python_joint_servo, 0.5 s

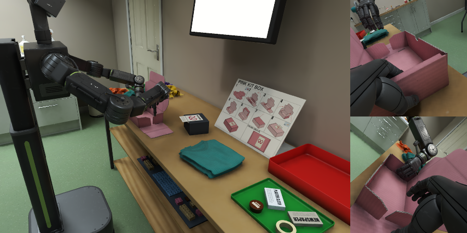R joints 47 50 -54 93 103 -59 -56, 508 -154 874, 4 21 -98, 17 96 22, 65, tips 13 1 104, 18 78 105, 3 78 105, -11 78 102, -23 77 91. L joints 60 27 -77 54 118 -77 -72, 505 113 786, -36 -9 -93, 2 99 -10, 5, tips 14 -31 103, 18 -48 104, 3 -48 103, -10 -48 101, -23 -51 92. Torso joints 704. Base. Camera -6 -1306 1379, 45 80 -40, 87 -49 0
right.servo_j([0.828, 0.867, -0.950, 1.624, 1.801, -1.033, -0.984])
right.gripper.move(0.065)
right.move_thumb(0.013, 0.001, 0.104)
right.move_index(0.018, 0.078, 0.105)
right.move_middle(0.003, 0.078, 0.105)
right.move_ring(-0.011, 0.078, 0.102)
right.move_little(-0.023, 0.077, 0.091)
left.servo_j([1.053, 0.472, -1.345, 0.935, 2.061, -1.351, -1.250])
left.gripper.move(0.005)
left.move_thumb(0.014, -0.031, 0.103)
left.move_index(0.018, -0.048, 0.104)
left.move_middle(0.003, -0.048, 0.103)
left.move_ring(-0.010, -0.048, 0.101)
left.move_little(-0.023, -0.051, 0.092)
torso.move(0.704)
base.move(0.000, 0.000, 0.000)

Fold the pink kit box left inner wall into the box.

right.servo_j([0.812, 0.882, -0.915, 1.559, 1.876, -1.070, -1.088])
right.move_thumb(0.013, 0.000, 0.104)
right.move_ring(-0.011, 0.079, 0.102)
right.move_little(-0.023, 0.079, 0.090)
left.servo_j([1.082, 0.423, -1.430, 0.825, 2.134, -1.376, -1.279])
left.gripper.move(0.001)
left.move_thumb(0.014, -0.041, 0.099)
left.move_index(0.017, -0.043, 0.102)
left.move_middle(0.003, -0.046, 0.103)
left.move_ring(-0.011, -0.050, 0.102)
torso.move(0.703)
